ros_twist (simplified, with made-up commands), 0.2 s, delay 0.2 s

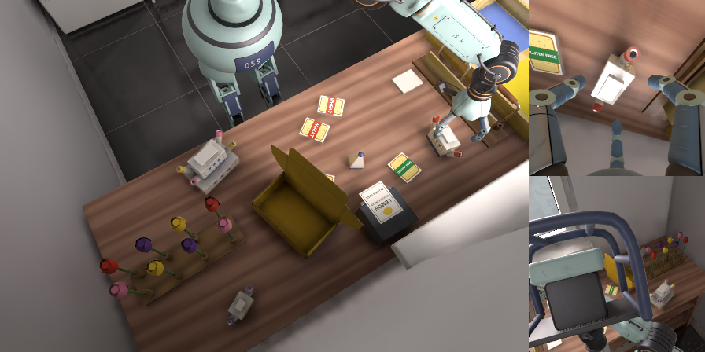R 597 366 90, 13 -3 -99, 17 98 0, 98, tips 0 -57 147, 50 29 146, -49 29 147. Base. Camera 758 -336 1007, -32 15 -93, 50 86 -3

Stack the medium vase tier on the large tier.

twist: {linear: {x: 0.000, y: 0.001, z: -0.020}, angular: {x: 0.00, y: 0.00, z: 0.00}}
gripper: {position: 0.093}
thumb: {thumb_x: 0.000, thumb_y: 0.020, thumb_z: 0.000}
index: {index_x: -0.022, index_y: -0.011, index_z: 0.000}
middle: {middle_x: 0.018, middle_y: -0.015, middle_z: 0.000}
cmd_vel: {linear: {x: 0.000, y: 0.000}, angular: {z: 0.00}}
